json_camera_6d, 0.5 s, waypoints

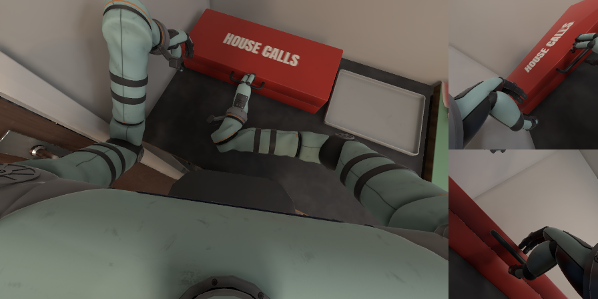R 79 -211 566, 36 -58 73, 20 -71 -67, 35, tips 13 15 104, 18 63 105, 3 63 105. L -113 -254 497, 4 25 97, -41 89 -22, 38, tips 13 -14 104, 18 -65 105, 3 -64 105. Base. Head 8 66. Camera 548, -2 -30 -95
{"right": {"position": [0.079, -0.211, 0.566], "rotation": [-0.909, -0.393, 0.139, 0.205, -0.712, -0.672], "gripper": 0.035, "thumb": [0.013, 0.015, 0.104], "index": [0.018, 0.063, 0.105], "middle": [0.003, 0.063, 0.105]}, "left": {"position": [-0.113, -0.254, 0.497], "rotation": [0.912, 0.388, -0.134, -0.409, 0.887, -0.216], "gripper": 0.038, "thumb": [0.013, -0.014, 0.104], "index": [0.018, -0.065, 0.105], "middle": [0.003, -0.064, 0.105]}, "base": [0.000, 0.000, 0.000], "head": [0.140, 1.152]}

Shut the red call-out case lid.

{"right": {"position": [0.072, -0.200, 0.553], "rotation": [-0.909, -0.393, 0.139, 0.205, -0.712, -0.672], "gripper": 0.036, "thumb": [0.013, 0.014, 0.104], "index": [0.018, 0.064, 0.105], "middle": [0.003, 0.063, 0.105]}, "left": {"position": [-0.113, -0.254, 0.497], "rotation": [0.912, 0.385, -0.141, -0.408, 0.888, -0.214], "gripper": 0.038, "thumb": [0.013, -0.014, 0.104], "index": [0.018, -0.065, 0.105], "middle": [0.003, -0.064, 0.105]}, "base": [0.001, 0.000, 0.000], "head": [0.140, 1.151]}
